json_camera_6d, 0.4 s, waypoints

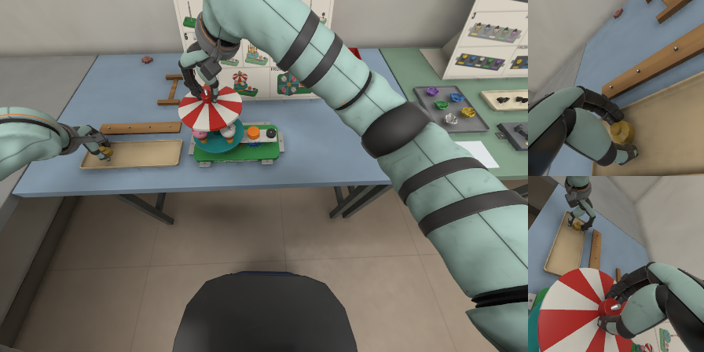R -120 -168 392, 1 45 89, -88 -43 22, 18, tips 12 23 104, 20 53 105, 5 54 105. L -434 -68 513, -1 46 89, 48 78 -40, 36, tips 12 -16 104, 20 -64 105, 5 -64 105. Base. Head 1 46. Camera 439, 0 -47 -88
{"right": {"position": [-0.120, -0.168, 0.392], "rotation": [-0.480, 0.784, -0.394, -0.877, -0.425, 0.222], "gripper": 0.018, "thumb": [0.012, 0.023, 0.104], "index": [0.020, 0.053, 0.105], "middle": [0.005, 0.054, 0.105]}, "left": {"position": [-0.434, -0.068, 0.513], "rotation": [0.877, -0.424, 0.227, 0.481, 0.779, -0.403], "gripper": 0.036, "thumb": [0.012, -0.016, 0.104], "index": [0.020, -0.064, 0.105], "middle": [0.005, -0.064, 0.105]}, "base": [0.000, 0.000, 0.000], "head": [0.017, 0.803]}

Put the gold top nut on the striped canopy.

{"right": {"position": [-0.120, -0.167, 0.393], "rotation": [-0.480, 0.784, -0.395, -0.877, -0.424, 0.225], "gripper": 0.020, "thumb": [0.012, 0.022, 0.104], "index": [0.020, 0.054, 0.105], "middle": [0.005, 0.055, 0.105]}, "left": {"position": [-0.434, -0.068, 0.513], "rotation": [0.872, -0.433, 0.228, 0.489, 0.770, -0.410], "gripper": 0.023, "thumb": [0.012, -0.022, 0.104], "index": [0.020, -0.055, 0.105], "middle": [0.005, -0.057, 0.105]}, "base": [0.000, 0.001, 0.000], "head": [0.017, 0.803]}
